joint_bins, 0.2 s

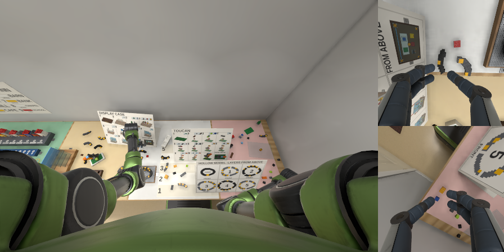R joints 68 -13 105 -38 -79 -106, 141 -539 132, 0 0 -100, 75 66 0, 23, tips 0 -21 146, 12 19 147, -12 19 147. L joints 19 12 69 -18 -111 -27, 449 386 77, 9 4 -100, -99 11 -8, 24, tips 0 21 146, 12 -20 147, -12 -20 147. Torso joints 816. Base. Head 0 59. Camera 99 1 1006, 51 0 -86, 0 -100 0

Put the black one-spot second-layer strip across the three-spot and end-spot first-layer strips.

128 128 128 128 128 128 46 128 128 128 128 128 128 128 128 128 128 131 122 128 130 128 47 128 128 128 128 128 128 128 128 128 128 128 128 128 128 128
